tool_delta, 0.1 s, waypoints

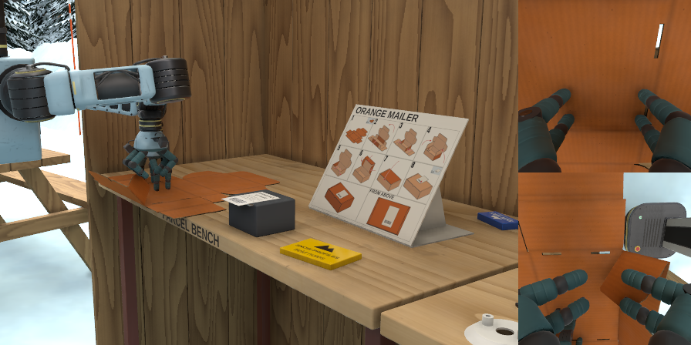R -292 363 1659, -2 100 -1, -83 -2 -56, 33, tips 19 -25 109, 19 25 110, -19 25 109, -19 -25 110. L -314 413 1839, 0 100 0, -56 0 83, 81, tips 19 48 131, 19 -49 131, -19 -49 131, -19 49 131. Base. Camera 1289, 0 20 98, 100 0 0

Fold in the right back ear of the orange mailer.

R515501467499500500499t500500501i500500500m500500500r500501501 L501500511500500500499t500498501i500498501m500500500r500500500 B500500500
